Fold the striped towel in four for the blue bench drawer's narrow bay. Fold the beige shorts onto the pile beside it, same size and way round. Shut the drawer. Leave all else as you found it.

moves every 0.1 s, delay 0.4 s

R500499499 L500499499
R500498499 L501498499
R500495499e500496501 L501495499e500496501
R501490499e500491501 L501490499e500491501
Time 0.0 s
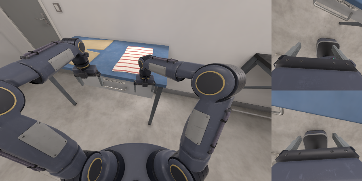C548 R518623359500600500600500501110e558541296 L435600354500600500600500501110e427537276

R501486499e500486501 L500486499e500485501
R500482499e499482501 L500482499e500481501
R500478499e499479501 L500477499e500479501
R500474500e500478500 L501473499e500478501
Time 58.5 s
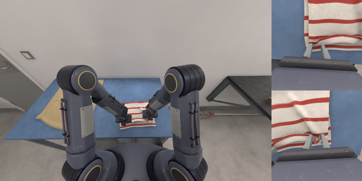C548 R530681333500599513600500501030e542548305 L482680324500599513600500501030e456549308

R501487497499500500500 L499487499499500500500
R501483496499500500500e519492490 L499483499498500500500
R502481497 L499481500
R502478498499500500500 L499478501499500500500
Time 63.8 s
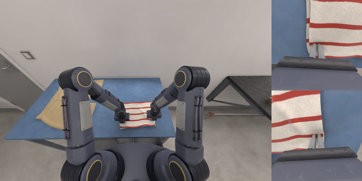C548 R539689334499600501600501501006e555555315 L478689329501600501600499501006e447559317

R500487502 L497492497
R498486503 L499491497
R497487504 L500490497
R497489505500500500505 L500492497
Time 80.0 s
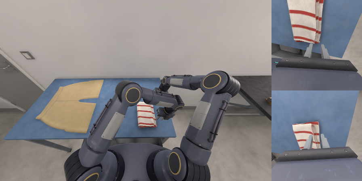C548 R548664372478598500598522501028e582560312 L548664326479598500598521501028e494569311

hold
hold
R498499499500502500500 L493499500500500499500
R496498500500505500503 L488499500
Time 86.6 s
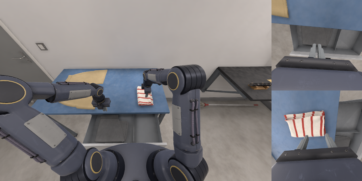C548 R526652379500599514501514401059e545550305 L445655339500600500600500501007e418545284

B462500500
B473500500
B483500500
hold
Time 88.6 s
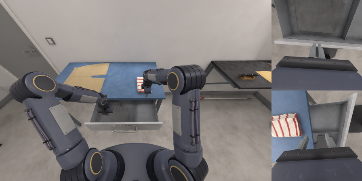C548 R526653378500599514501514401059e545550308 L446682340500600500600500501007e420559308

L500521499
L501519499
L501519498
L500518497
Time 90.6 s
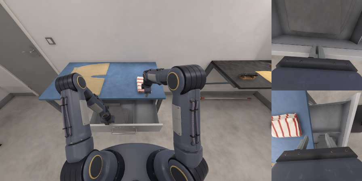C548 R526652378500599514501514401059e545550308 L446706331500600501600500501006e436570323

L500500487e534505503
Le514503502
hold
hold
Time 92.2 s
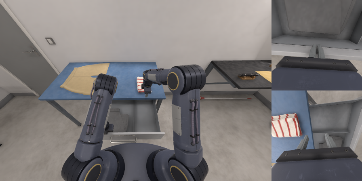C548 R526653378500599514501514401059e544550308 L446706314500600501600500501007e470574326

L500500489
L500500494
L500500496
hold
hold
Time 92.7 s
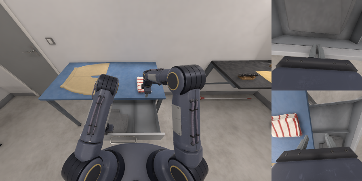C548 R526653378500599514501514401059e545550308 L446706312500600500600500501007e472575326

hold
R500502502 L500499502
R501504506 L500497506
R501507509 L500495508
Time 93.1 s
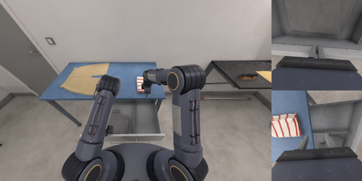C548 R526653378500599514501514401059e545550308 L446706311500600501600500501007e473576326

R500508511501500500500 L499493509e483485495
R500509512 L498490508e478482493
R501509513 L499486507499500500500e470478490
R501510515501500500500 L499483505e456474487
R500511515 L499481504e425473480
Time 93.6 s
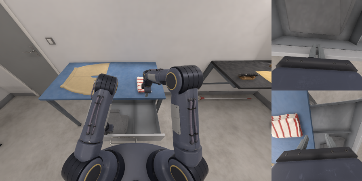C548 R527655382500599514501514401059e544553311 L446705314500600500600500501007e468572325

R500512516501500500500 L497478505e407478470
R500512518 L495473509502500500500e419482465
R501513519501500500500 L496473506e448486467
R503514519502500500503 L497474507e467488471
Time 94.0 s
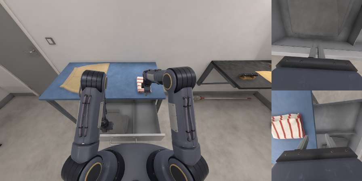C548 R527660388500599515501515401059e543558316 L445699317500600499600500501007e449561319

R503514519 L497476508
R502513520 L495477509
R501514519501500501500 L494479511
R501514519 L493478512
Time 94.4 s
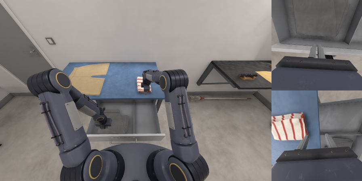C548 R527665396500599516501516401059e542566322 L444688320500600500600500501007e424554305

R501513518501500500500 L492477513
R501512518502500500500 L490477514
R501511516 L488478514
R502510515 L488479515
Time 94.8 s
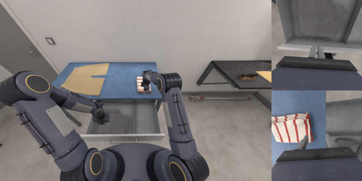C548 R528671404500599517501517401062e542575328 L441679325500600500600500501007e418550295

R501509514501500500500 L487478517
R501509512 L486478518
R501507510501500500500 L485478518
R501505507 L484479518
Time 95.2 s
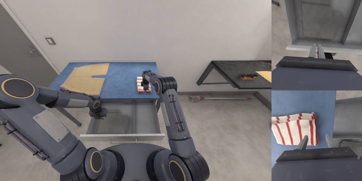C548 R528677412500598518501518402062e541585332 L437669331500600500600500501007e415547288

R501503504 L489485513
hold
R501499499
hold
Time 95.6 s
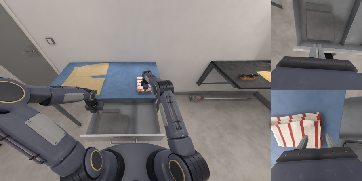C548 R528680417500598519501519402062e541592335 L430660338500600500600500501007e414546285

hold
R501502499
R501505499
R501507499
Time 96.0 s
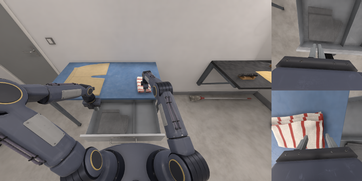C548 R528681418500598519501519402062e541593335 L428658341500600500600500501007e414546284

R500507500
R500507500
R501506499
R501506499
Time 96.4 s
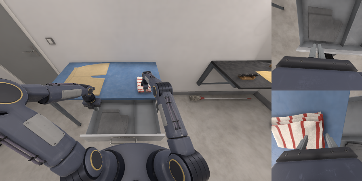C548 R528683418500598519501519402062e541595335 L428658341500600500600500501007e414546284

R501507499
R500507499
R500507499
R501504499499500500500
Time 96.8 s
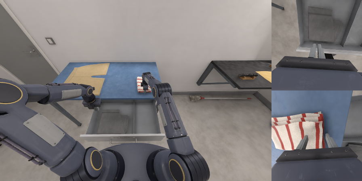C548 R528686418500598519501519402062e541597336 L428658341500600500600500501007e414546284

R501502499
hold
hold
R501502500501500500494
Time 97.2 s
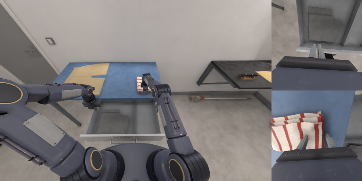C548 R528688419500598519501519402062e541600336 L428658341500600500600500501007e414546285

R501501502503500500488
R501502503504500500500
R501502503503500500482
R501501502503500500500
R501501502504500500492
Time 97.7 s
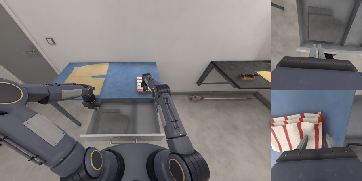C548 R528688419500598519501519402062e541599336 L428658341500600500600500501007e414546285

R501501503505500500500
R501501502504500500495
R501501503505500500500
R500501502506500500493
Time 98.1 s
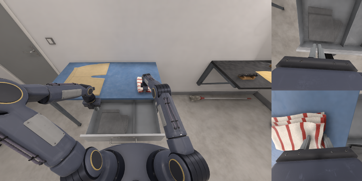C548 R528688421500597524501524403038e541598336 L428658341500600500600500501007e414546285

R500501503507500500500
R501501502508500501494
R501501502509500501500
R501501502510500500490
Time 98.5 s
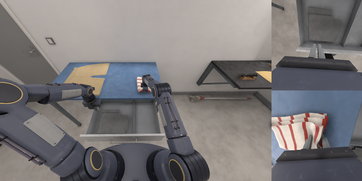C548 R528688422500595531501531405026e540595335 L428658341500600500600500501007e414546285

R500501502508500500490
R500501501504500500493
R501501500501500500493
R501501500500500500493
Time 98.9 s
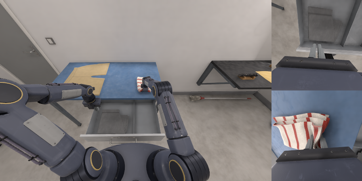C548 R528688424499591543501543410015e539591334 L428658341500600500600500501007e414546285

R500501499500500500494
R500501499500500500494
R500501499500500500494
hold
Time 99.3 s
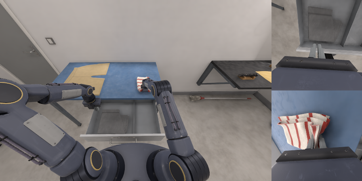C548 R528688424500588547501547412013e538590334 L428658341500600500600500501007e414546285

R500502498
hold
R500501498
R500496497
R500491496501500500500
R500487494
R501486493502500500500
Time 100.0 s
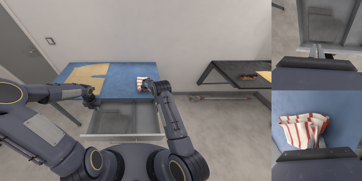C548 R528688424500588548501548412012e538590333 L428658341500600500600500501007e414546285

R501484492
R501484492502500501500
R501484491503500500500
R501485490
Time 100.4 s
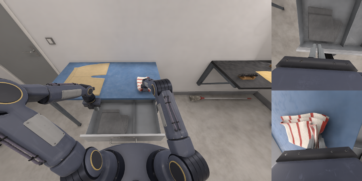C548 R528683422500587549501549413012e538585332 L428658341500600500600500501007e414546284

R500484489502500500500
R501484487
R501483485502500500500
R501483484502500500500
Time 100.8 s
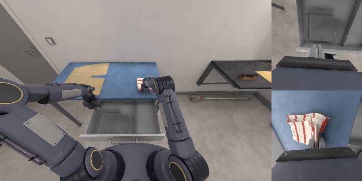C548 R528678419500586551501551414012e537577328 L428658341500600500600500501007e414546284

R500484482
R501483481502501500500
R501483480
R501482479502500500500
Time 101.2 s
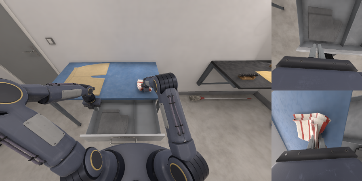C548 R528671413500585552501552415012e536569323 L428658341500600500600500501007e414546285

R501483478
R501484479502500500500
R501489485
hold
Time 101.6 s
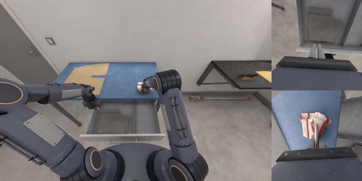C548 R528664405500584554501554416012e535561317 L428658341500600500600500501007e414546285

hold
hold
hold
hold
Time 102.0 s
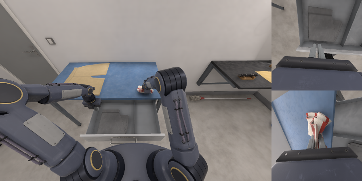C548 R528660399500584555501555416012e535555312 L428658341500600500600500501007e414546285

hold
R501491493
R501484488
R500481485
R501483485500500500500
R501484486
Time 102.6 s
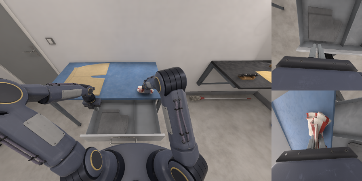C548 R528660399500584554501554416012e535555311 L428658341500600500600500501007e414546285

R501485486
R501487486
R501488486500500500500
R501490487
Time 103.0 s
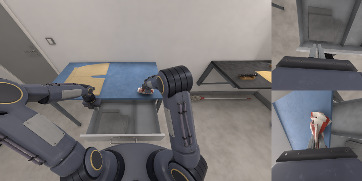C548 R528653393500584554501554416012e536549304 L428658341500600500600500501007e414546285

R500491488
R501493487500500500500e507494492
R501494487499500500500e507494492
R502495487e504495492
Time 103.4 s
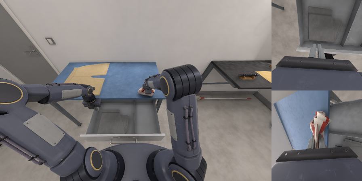C548 R528648388500584554501554416012e536544298 L428658341500600500600500501007e414546285

R500495487e501495492
R500496487499500501500e501495492
R501496488e501496493
R502497491499500500500e501498495
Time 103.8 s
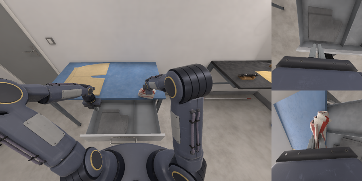C548 R528645383500585552501552415012e538542294 L428658341500600500600500501007e414546285

R501499493
R500502495
R500506496500500500500
R501512497
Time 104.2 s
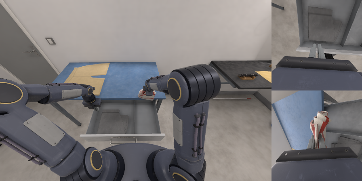C548 R529644378499586551501551414012e539540291 L428658341500600500600500501007e414546285

R501517497
R501521497
R500522497
R501524498
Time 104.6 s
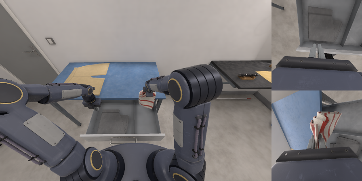C548 R528646376500586550501550414012e538540292 L428658341500600500600500501007e414546285

R501524499
R501523499
R501522498
R501522499
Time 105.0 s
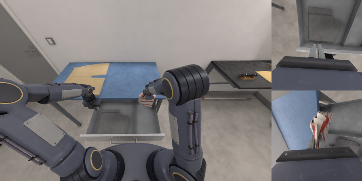C548 R528655376500586550501550414012e534544297 L428658341500600500600500501007e414546285

R501523499
R501525499
R500525499
R500525499
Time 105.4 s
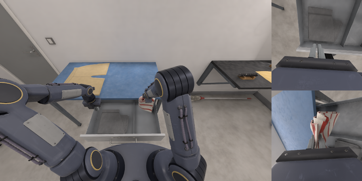C548 R528665375500586550501550414012e531549303 L428658341500600500600500501007e414546285

R500524499
R501515499
hold
hold
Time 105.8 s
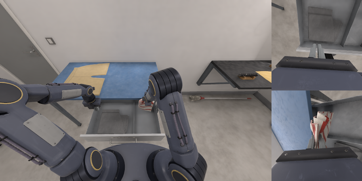C548 R528676376500586550501550414012e527557310 L428658341500600500600500501007e414546285

R501499499
hold
hold
hold
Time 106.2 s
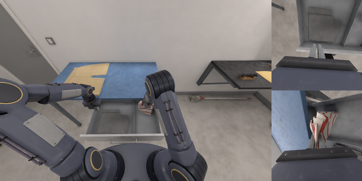C548 R528681376500586550501550414012e526560312 L428658341500600500600500501007e414546285

hold
hold
hold
hold
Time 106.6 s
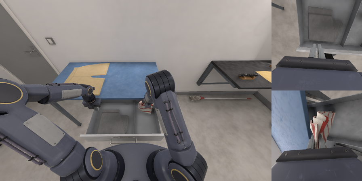C548 R529681376500586550501550414012e526560312 L428658341500600500600500501007e414546285

hold
hold
hold
hold
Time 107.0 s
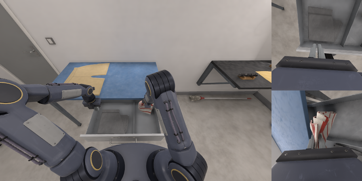C548 R529681376500586550501550414012e526560312 L428658341500600500600500501007e414546285

hold
hold
hold
hold
